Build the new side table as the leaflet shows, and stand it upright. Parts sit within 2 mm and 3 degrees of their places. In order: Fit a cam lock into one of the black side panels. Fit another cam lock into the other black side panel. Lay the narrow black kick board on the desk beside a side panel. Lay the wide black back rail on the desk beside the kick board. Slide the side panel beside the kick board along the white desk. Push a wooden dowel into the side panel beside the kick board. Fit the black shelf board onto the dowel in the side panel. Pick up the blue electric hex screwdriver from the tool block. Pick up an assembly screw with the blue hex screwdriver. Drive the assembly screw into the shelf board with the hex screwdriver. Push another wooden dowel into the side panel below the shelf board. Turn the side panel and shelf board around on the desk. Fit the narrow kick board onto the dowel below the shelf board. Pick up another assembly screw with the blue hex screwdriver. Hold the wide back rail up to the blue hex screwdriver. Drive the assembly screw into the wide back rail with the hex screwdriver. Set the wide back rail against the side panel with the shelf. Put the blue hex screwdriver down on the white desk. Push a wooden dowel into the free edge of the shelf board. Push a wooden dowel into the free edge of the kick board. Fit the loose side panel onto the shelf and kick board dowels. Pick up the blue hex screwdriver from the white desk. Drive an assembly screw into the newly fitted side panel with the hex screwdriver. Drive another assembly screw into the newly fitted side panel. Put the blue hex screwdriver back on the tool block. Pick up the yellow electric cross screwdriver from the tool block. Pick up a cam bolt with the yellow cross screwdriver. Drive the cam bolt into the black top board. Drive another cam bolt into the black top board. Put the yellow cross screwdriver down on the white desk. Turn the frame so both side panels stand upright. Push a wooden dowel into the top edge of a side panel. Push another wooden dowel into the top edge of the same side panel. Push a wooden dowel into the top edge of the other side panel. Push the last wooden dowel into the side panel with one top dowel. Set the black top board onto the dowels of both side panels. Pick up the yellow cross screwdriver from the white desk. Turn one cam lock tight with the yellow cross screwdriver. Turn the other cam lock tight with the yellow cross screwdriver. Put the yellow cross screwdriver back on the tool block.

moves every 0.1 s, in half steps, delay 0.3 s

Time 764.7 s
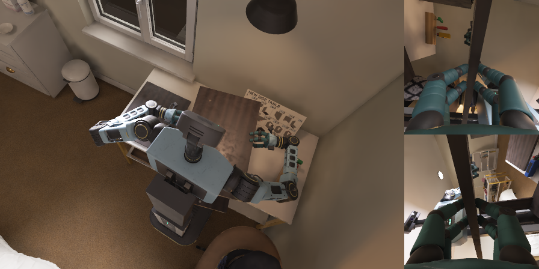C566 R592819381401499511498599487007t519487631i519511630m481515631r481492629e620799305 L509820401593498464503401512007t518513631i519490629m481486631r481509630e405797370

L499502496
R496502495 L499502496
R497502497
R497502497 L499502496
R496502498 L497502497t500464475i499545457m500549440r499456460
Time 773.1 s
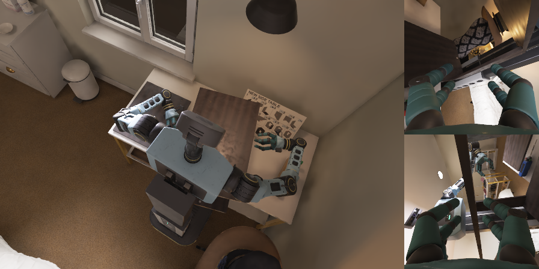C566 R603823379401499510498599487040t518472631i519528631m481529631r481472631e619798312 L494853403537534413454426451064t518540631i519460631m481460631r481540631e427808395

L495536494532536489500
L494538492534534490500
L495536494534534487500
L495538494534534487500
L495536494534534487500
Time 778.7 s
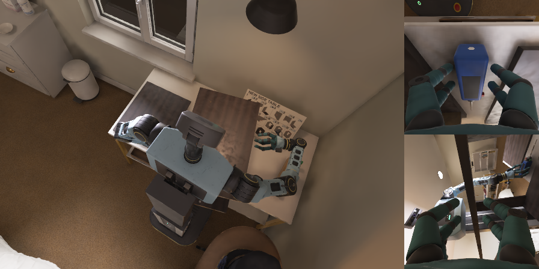C566 R603823379401499510498599487040t518472631i519528631m481529631r481472631e619798312 L487924397512597523411500545064t518540631i519460631m481460631r481540631e427815382

hold
Lt500495500i500505500m500505500r500495500
hold
Lt500495500i500505500m500505500r500495500
Lt500495500i500505500m500505500r500495500
Lt500495500i500505500m500505500r500495500
Lt500495500i500505500m500505500r500495500
Lt500495500i500505500m500505500r500495500
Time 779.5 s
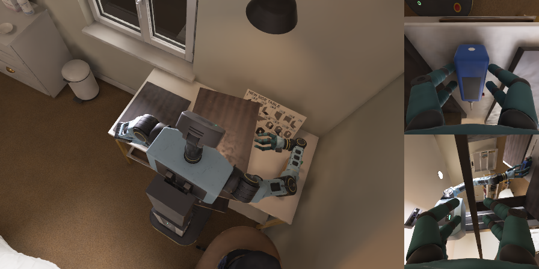C566 R603823379401499510498599487040t518472631i519528631m481529631r481472631e619798312 L487924397512597523411500545054t518535631i519465631m481465631r481535631e427815382

Lt500495500i500505500m500505500r500495500
Lt500495500i500505500m500505500r500495500
Lt500498500i500504500m500505500r500495500
Lt500493498i500511497m500512497r500489497
Lt500476491i500535485m500536485r500465485
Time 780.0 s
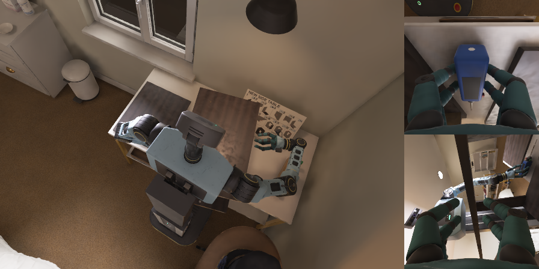C566 R603823379401499510498599487040t518472631i519528631m481529631r481472631e619798312 L487924397512597523411500545039t518527631i519472631m481472631r481528631e427815382

Lt500463480i500551466m500552465r500449465
Lt500460477i500554459m500555457r500446458
Lr500447459
Lt501462479
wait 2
L499490498
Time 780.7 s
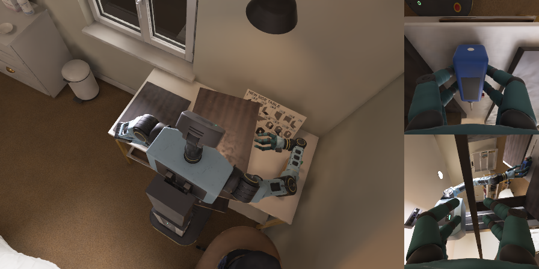C566 R603823379401499510498599487040t518472631i519528631m481529631r481472631e619798312 L487924397512597523411500545034t518524630i519474630m481474631r481524630e427815381

L499480498
L500468500
L500458500501500502500
L497442500
L499430498
L499428498500500500500
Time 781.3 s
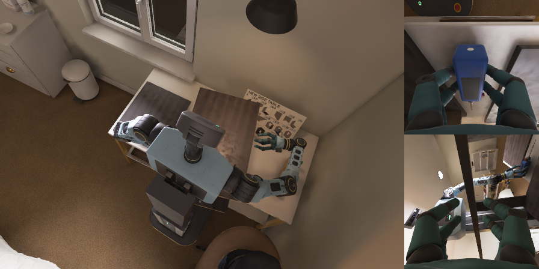C566 R603823379401499510498599487040t518472631i519528631m481529631r481472631e619798312 L487922397512597523411500545034t519524630i519474630m481474631r481525630e426814382

L499436498
L499456498
hold
hold
hold
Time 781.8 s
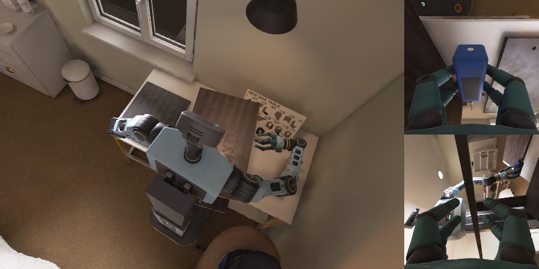C566 R603823379401499510498599487040t518472631i519528631m481529631r481472631e619798312 L487909397511597523411500545034t519524630i519474630m481474631r481525630e420809385

hold
R504492499506500495500 L502480512498494494500
R512484498514500488500 L505458525494488490500
R520474499521500482500 L506432545490480482500
R524468498529498476500 L509416555486474478500
R529462497534498472500 L511404566485470473500
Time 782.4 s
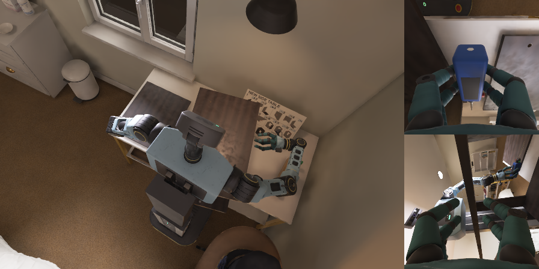C566 R603823379401500510498599487040t518472631i519528631m481529631r481472631e619798312 L487906397512597523411500545034t519524630i519474630m481474631r481525630e419807386

R531458497535496470500 L512400571484466472500
R532458494537496469500 L512398573483466470500
R533458493537496469500 L512400573483466470500t499463479i500554458
R532458494537494469500 L511404572483466470500
R530456493537494469500 L511408572483466470500
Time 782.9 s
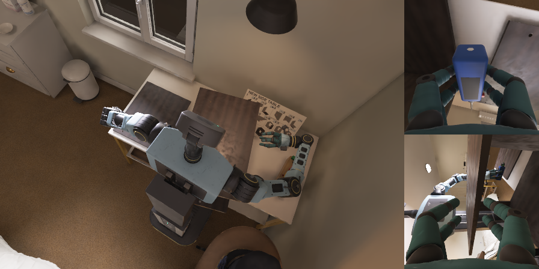C566 R608817379402514511515599507040t518472631i519528631m481529631r481472631e623794310 L489890408523596517405517527034t519524630i519474630m481474631r481525630e413795393

R530456493537492469500 L511412572483466470500
R531456490537492469500 L512414573483466470500
R531456490535492468500 L512418573484466469500
R529456488535492468500e516468484 L512420573484466469500
R528454487534490466500e513468481 L511424572484466469500
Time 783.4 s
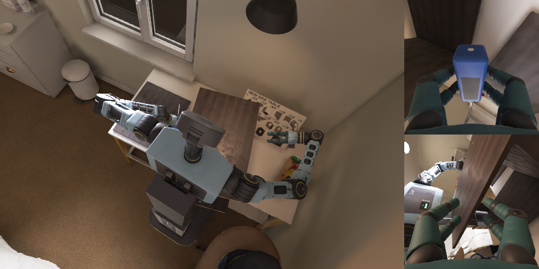C566 R615809379406532513535588533040t518472631i519528631m481529631r481472631e626788306 L492871423538592512408539500034t518524630i519474630m481474631r481525630e408778400

R528454487533488467500e511466483 L512426571483464470500
R527454485533488467500 L512432571483464470500
R528456484533488467500 L512434571483466470500
R526456484531488466500 L511438572483466470500
R527454483531488466500 L509442570483466470500
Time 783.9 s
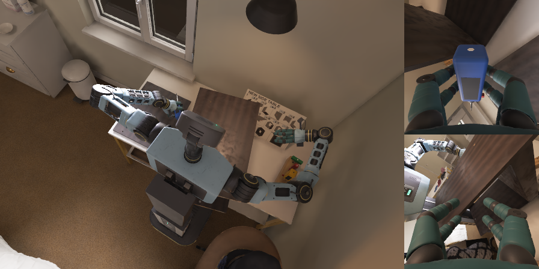C566 R621801377414548517549569553040t518472631i519528631m481529631r481472631e629782302 L494856437553584512419554476034t518524630i519474630m481474631r481525630e408766403

R527454483530486464500 L511444569483464470500
R526454481530486464500 L512448568483466470500
R524454482530486464500 L512450568484466472500
R523454481527486464500 L511454569484466472500
R523454478527484464500 L511458569483464470500
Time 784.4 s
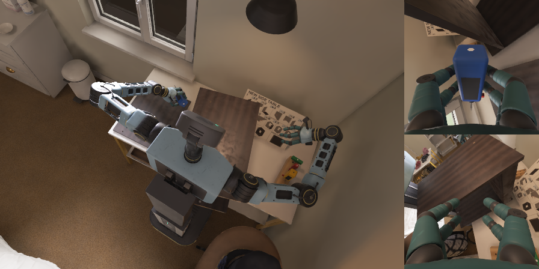C566 R628792375427564524557539572040t518472631i519528631m481529631r481472631e630776298 L497842453567573517443564448034t518524630i519474630m481474631r481525630e408764404

R522454476526484463500 L511460569484464469500
R522454476526484463500 L511466566483464470500
R522454476525484461500 L512468568484466472500t501463480m500554456
R521454475522482461500 L512470568484466472500
R519454473522482461500 L512474568484466472500
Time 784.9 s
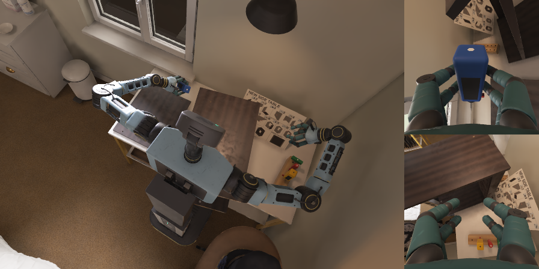C566 R633783371442576531555508583040t518472631i519528631m481529631r481472631e631771292 L500833468575561526472565429034t518524630i519474630m481474631r481525630e409769404

R520454470522482461500 L512478568483464470500
R520454470521482459500 L511482566483464470500
R518454469518482459500 L511484566483464470500
R516454469518482459500 L512486568484464472500
R516454469517484457500 L514490567484464472500
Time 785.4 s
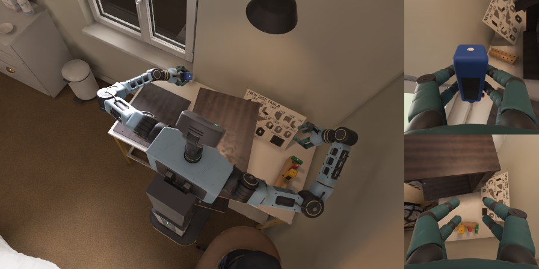C566 R638774367461584538543480588040t518472631i519528631m481529631r481472631e630766286 L503828483578549538504558419034t519524630i519474630m481474631r481525630e413778406

R514454467517484457500 L514494567484464472500
R514454467514484457500 L514496567484466472500e545524525
R514456464512482458500 L514498567484466472500e549524527
R512456464511482457500 L514502567484464472500e550522526
R510456463510482455500 L512506568484464472500e554520527
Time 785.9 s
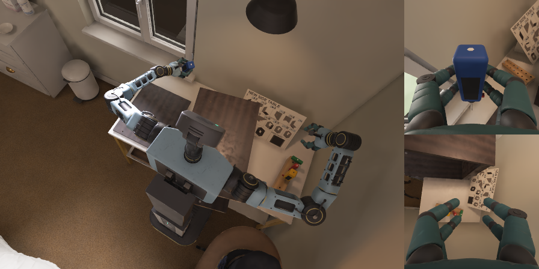C566 R643765362481587546523459588040t518472631i519528631m481529631r481472631e629761279 L506825498576538552535543417034t519524630i519474630m481474631r481525630e420786409

R509456461510484455500 L512510568483464470500e560518528
R508456460507484455500 L512514568484464472500
R507458458507484455500 L513516562484466472500
R507458458504484455500 L512516558485468476500
R505458456504486455500 L510514549488474479500
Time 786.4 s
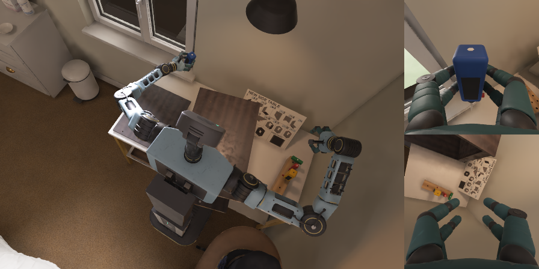C566 R646755355502586552497448586040t518472631i519528631m481529631r481472631e624753268 L509826513569530566561523425034t519524630i519474630m481474631r481525630e430791414

R504458458501486455500 L507512539490478485500
R502460456500488453500 L504508523494486490500
R501460455498488454500
R500460453497488453500
R497462453496488454500
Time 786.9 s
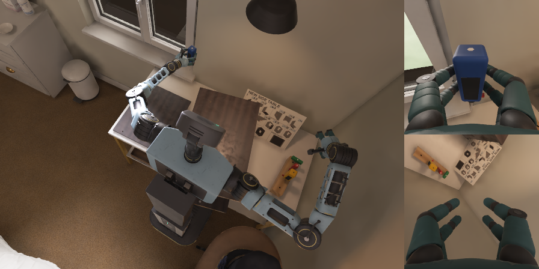C566 R648747347524580556472451582040t518472631i519528631m481529631r481472631e614746256 L512830526560527576578503438034t519524630i519474630m481474631r481525630e443794419

R497462453494490453500
R496464454493492454500
R496466454491492452500
R494468453490494454500
R493470454488494455500
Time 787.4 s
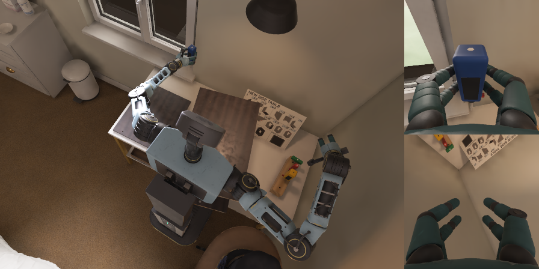C566 R649739339544569557450466580040t518472631i519528631m481529631r481472631e605745248 L512830527558526577580501440034t519524630i519474630m481474631r481525630e445795419

R491472455489496459500
R492476462490498466500
R493482470491498474500
hold
hold
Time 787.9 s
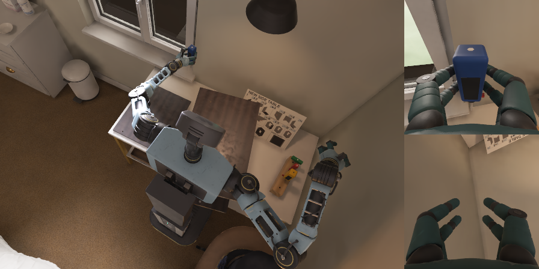C566 R649732330562556555439489579040t518472631i519528631m481529631r481472631e596748241 L512830527558527577580501440034t519524630i519474630m481474631r481525630e445795419

hold
hold
hold
R498498494
R499498493502500499500 L498496494t500463481i501554457m501554455
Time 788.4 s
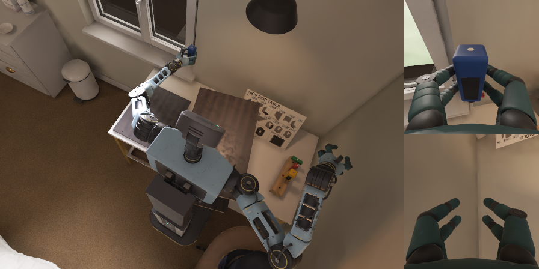C566 R648729327567551554438500578040t518472631i519528631m481529631r481472631e593750240 L512830527558527577580501440034t519524630i519474630m481474631r481525630e446795419

hold
hold
hold
hold
B499502498
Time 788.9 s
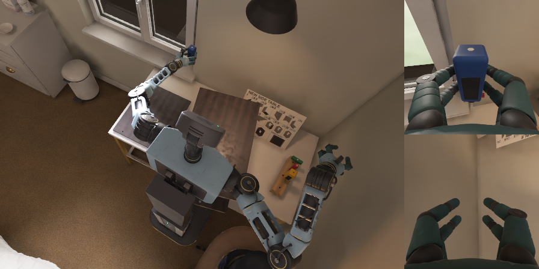C566 R648729326568550554438500578040t518472631i519528631m481529631r481472631e592750239 L512830527558527577580501440034t519524630i519474630m481474631r481525630e445794419

B496508490
B491518479
B487528468
B483537458
B479545449
B476552440
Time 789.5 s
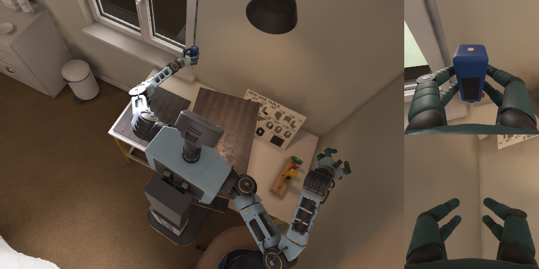C566 R647730322569550552440499580040t518472631i519528631m481529631r481472631e586750237 L515830527560527576578501438034t519524630i519474630m481474631r481525630e444794421

L497498500 B475558434
B473562429
B472565425
B472566424
B472566424
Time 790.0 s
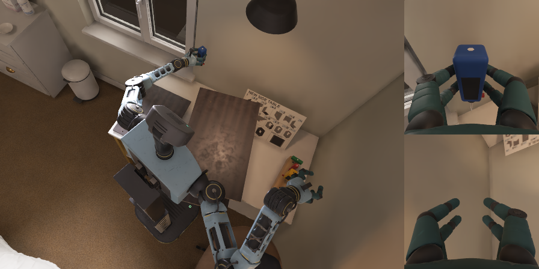C566 R614729297579550537458500591040t518472631i519528631m481529631r481472631e545750228 L529830525574526561564501423034t519524630i519474630m481474631r481525630e439794435

B472564427
B474561431
B476556437
B478549443
B481541452
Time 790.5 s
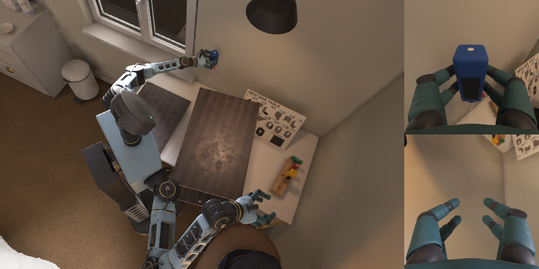C566 R569729277585550514484500599040t518472631i519528631m481529631r481472631e484750227 L547830519588526540541501409034t519524630i519474630m481474631r481525630e437794455

B485533462
B489524472
B493514483
hold
hold
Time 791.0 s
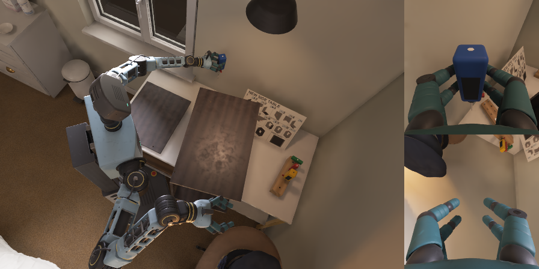C566 R537729271587550499501500600040t518472631i519528631m481529631r481472631e442750238 L558830513594526524524501403034t519524630i519474630m481474631r481525630e439794470

hold
hold
hold
hold
hold
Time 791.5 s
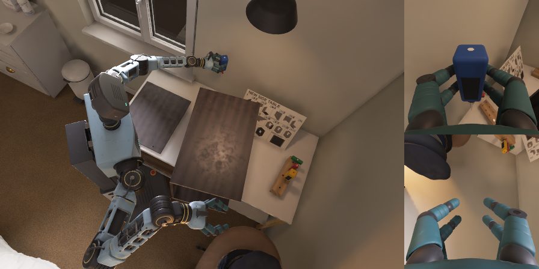C566 R535730269586550498503500600040t518472631i519528631m481529631r481472631e436750240 L561830511594527522522501403034t519524630i519474630m481474631r481525630e440794472

Lt500464482i501554457m501554455r501447460
hold
hold
L497496497
hold
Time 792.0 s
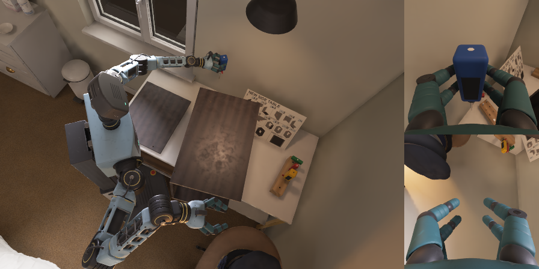C566 R534729270587550497503500600040t518472631i519528631m481529631r481472631e436750240 L560830511594527522522501403034t518524630i519474630m481474631r481525630e439794472

hold
R496502498 L496498498
R496510498e503510500 L499508498e502510499
R497526497e503524500 L499524498e502526499
R497542497e503542500 L499542498e502544499
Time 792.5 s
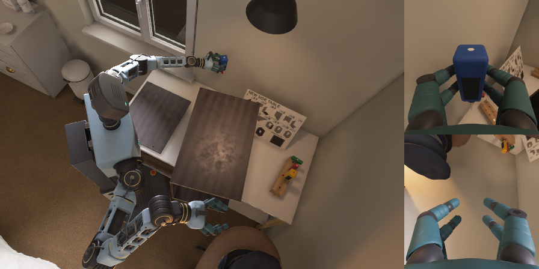C566 R534729270587550498503500600040t518472631i519528631m481529631r481472631e436750240 L560830511594527522522501403034t518524630i519474630m481474631r481525630e439794472

R499558498e500554500 L497556500e503560495
R497568500e496562501 L497566500e504572489
R497568500e496562501 L496566498e504570489
R496562498e497558500 L496560498e502564493
R495554497e502554499 L496552498e502556499
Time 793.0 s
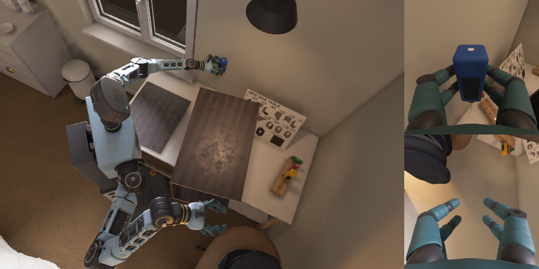C566 R535737270587550497503500600040t518472631i519528631m481529631r481472631e435756240 L560837511594527522522501403034t518524630i519474630m481474631r481525630e440800472

R495552497e503552500 L497548500e501552502
R496554498e503554500 L497552500e502556499
R497556500e503554500 L499552498e502556499
R497554500e504554499 L497552497e500556500
R496548498e506552498 L497546497e500548506
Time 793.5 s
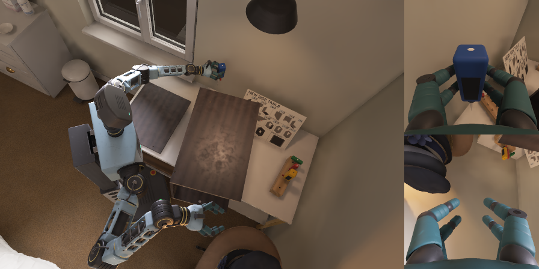C566 R534749270587550497503500600040t518472631i519528631m481529631r481472631e435768240 L560850511594527522522501403034t518524630i519474630m481474631r481525630e440813471

R496536498e509544498 L497534500e497534513
Re509528498 L497518500e498520510
Li501554456m501554454r501447459
hold
R497502497
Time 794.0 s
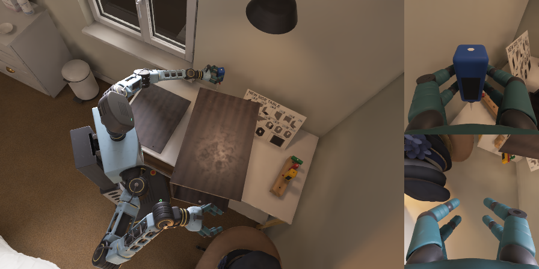C566 R534759270587550497503500600040t518472631i519528631m481529631r481472631e435779240 L560860511594526522522501403034t518524630i519474630m481474631r481525630e440824471

hold
hold
hold
L508496475
L520496449
L533494418
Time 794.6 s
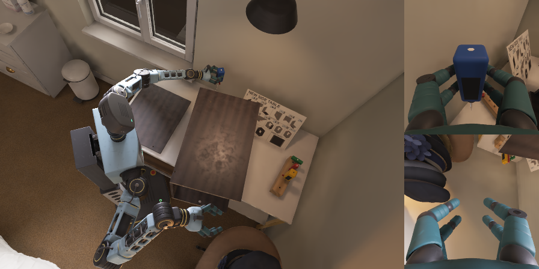C566 R534760270587550498503500600040t518472631i519528631m481529631r481472631e436780240 L560861511594527522522501403034t518524630i519474630m481474631r481525630e439825472

L539498400500498500500
L542500389
L542502389501498502500
L538508403
L531514422
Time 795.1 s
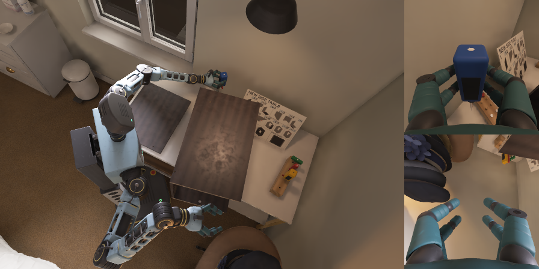C566 R534760270587550497503500600040t518472631i519528631m481529631r481472631e436780240 L565860500594526522522501403034t518525630i519474630m481474631r481525630e443817475

L519528451
L508542472
L499550490
L497550497
L496536498
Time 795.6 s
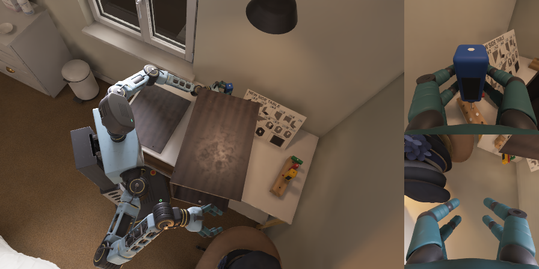C566 R535760269587550497503500600040t518472631i519528631m481529631r481472631e436780240 L573863482594526523523501403034t518525630i519474630m481474631r481525630e452816471

hold
hold
L497498500
hold
hold
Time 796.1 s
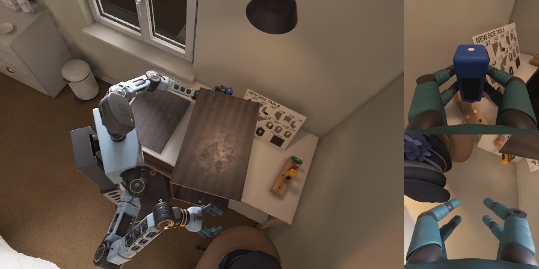C566 R535760270587550498503500600040t518472631i519528631m481529631r481472631e436780240 L573872481594526523523501403034t518525630i519474630m481474631r481525630e453822466

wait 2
Lt500464483i501554457m501554454r501447460
Li501554457m501554454r501447460
Li501554457m501554454r501447460
L497498497i501553456m501553454r501447459
L499500490i501553456m501553454r501447459
L501502483499500498500i501553456m501553454r501447459
L500504482i501553457m501553454r501447459
L501506486
L498506491
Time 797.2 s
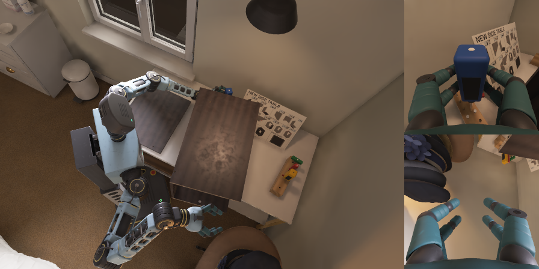C566 R535760270587550498503500600040t518472631i519528631m481529631r481472631e436781240 L573872480594526523523501403034t518525630i519474630m481475631r481525630e454822466

L497506497
hold
L497500500
hold
hold
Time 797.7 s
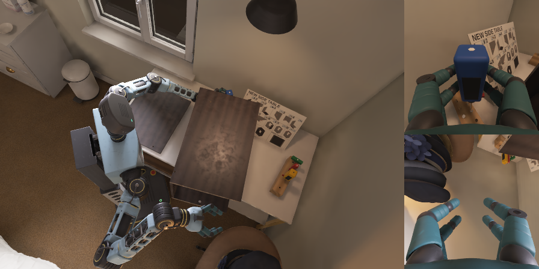C566 R535760269587550498503500600040t518472631i519528631m481529631r481472631e436780240 L574874478594526523523501403034t518525630i519474630m481475631r481525630e454823464

L497498500
L497500500
hold
L497500500
L497500500
hold
L497500500
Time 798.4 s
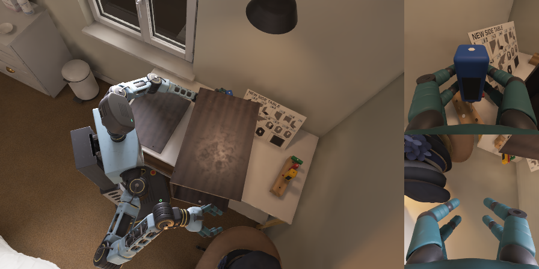C566 R535760270587550498503500600040t518472631i519528631m481529631r481472631e436781240 L574874478594526523523501403034t518525630i519474630m481475631r481525630e455824464

hold
L497500500
hold
L497502500
hold
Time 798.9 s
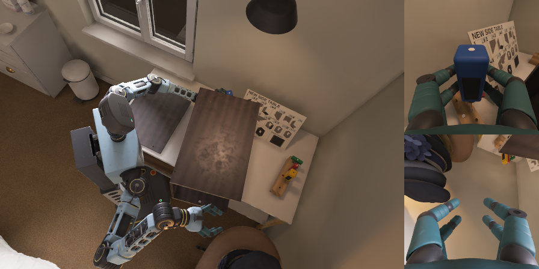C566 R535760270587550498503500600040t518472631i519528631m481529631r481472631e436781240 L574875478594526523523501403034t518525630i519474630m481475631r481525630e455824463

hold
hold
hold
hold
L497490500
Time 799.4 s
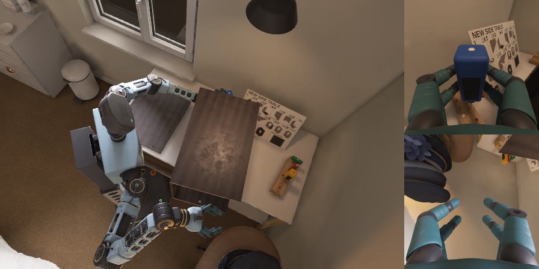C566 R535760270587550498503500600040t518472631i519528631m481529631r481472631e436780240 L574875478594526523523501403034t518525630i519474630m481475631r481525630e455825463

L497480500
L497472500
L496470501
R494498500 L497466500
L497460500
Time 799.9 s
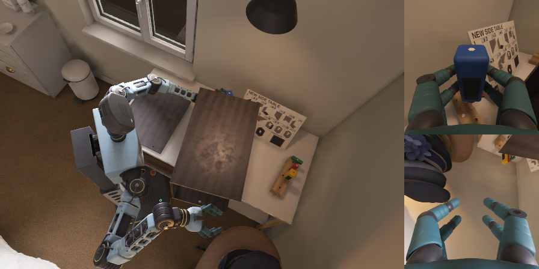C566 R535760270587550498503500600040t518472631i519528631m481529631r481472631e436781240 L574875478594526523523501403034t518525630i519474630m481475631r481525630e455824463

L498450501
L497444500
L497444500
L496448498
L497462500
